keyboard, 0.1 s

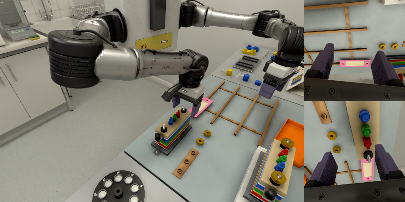R 123 407 485, 0 100 -1, -77 1 64, 68. L 417 339 498, 0 100 0, -82 0 -58, 68. Base. Camera 1418, 0 62 79, 100 0 0

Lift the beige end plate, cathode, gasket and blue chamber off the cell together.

R> a10 f3
